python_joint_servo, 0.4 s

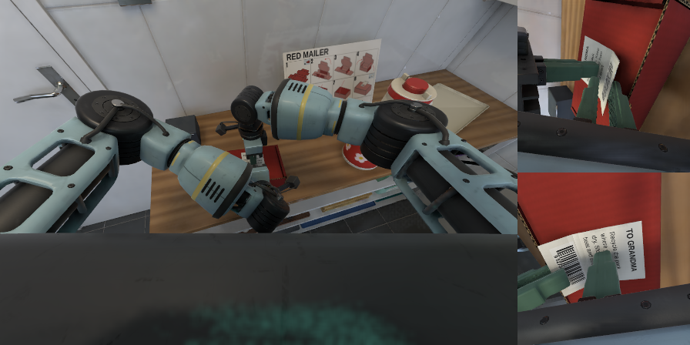R joints 101 4 -94 71 85 -85 -32, 506 20 82, -6 -2 -100, 98 17 -6, 0. L joints 105 3 -119 114 28 -102 41, 449 10 93, 82 14 -56, -55 -9 -83, 14. Torso joints 454. Base. Head 0 57. Camera 154 0 555, 54 0 -84, 0 -100 0
right.servo_j([1.764, 0.073, -1.638, 1.243, 1.480, -1.483, -0.561])
right.gripper.move(0.000)
left.servo_j([1.836, 0.046, -2.085, 1.987, 0.491, -1.789, 0.715])
left.gripper.move(0.014)
torso.move(0.454)
base.move(0.000, 0.000, 0.000)
head.move(0.001, 1.001)

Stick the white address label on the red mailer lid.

right.servo_j([1.759, 0.070, -1.643, 1.236, 1.476, -1.478, -0.563])
left.servo_j([1.850, 0.069, -2.004, 2.048, 0.591, -1.799, 0.680])
left.gripper.move(0.000)
